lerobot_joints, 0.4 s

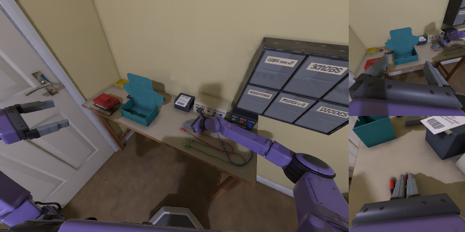R joints 65 41 96 88 80 30 -27, 619 -44 798, 45 68 -58, 84 -55 0, 10. L joints 5 35 -120 127 52 122 -80, 388 432 1097, 81 -49 -32, -58 -77 -28, 94. Torso joints 671. Base. Camera 130 5 1387, 69 4 -73, 6 -100 0
{"right_j1.pos": 65.2, "right_j2.pos": 40.7, "right_j3.pos": 96.2, "right_j4.pos": 88.4, "right_j5.pos": 79.7, "right_j6.pos": 30.0, "right_j7.pos": -26.9, "right_grip.pos": 10, "left_j1.pos": 4.8, "left_j2.pos": 35.2, "left_j3.pos": -119.8, "left_j4.pos": 126.9, "left_j5.pos": 51.8, "left_j6.pos": 122.0, "left_j7.pos": -80.3, "left_grip.pos": 100, "t1.pos": 670.8, "forward.pos": 0.0, "left.pos": 0.0, "turn_left.pos": 0.0}

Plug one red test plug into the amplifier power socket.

{"right_j1.pos": 66.6, "right_j2.pos": 42.2, "right_j3.pos": 96.2, "right_j4.pos": 90.7, "right_j5.pos": 78.2, "right_j6.pos": 31.0, "right_j7.pos": -24.3, "right_grip.pos": 0, "left_j1.pos": 4.8, "left_j2.pos": 35.2, "left_j3.pos": -119.8, "left_j4.pos": 126.9, "left_j5.pos": 51.9, "left_j6.pos": 122.1, "left_j7.pos": -80.3, "left_grip.pos": 100, "t1.pos": 670.8, "forward.pos": 0.1, "left.pos": 0.0, "turn_left.pos": 0.0}
